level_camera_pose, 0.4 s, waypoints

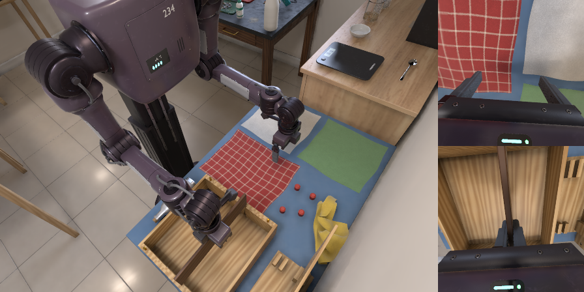R -94 759 235, 0 100 0, 76 0 -64, 7. L 160 836 581, 0 100 0, 65 0 76, 110. Base. Camera 901, -8 80 59, 99 10 0
R476690309500600500576500436007 L540709395500600500565500576110 B500500500

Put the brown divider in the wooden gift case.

R476693309500600500576500435000
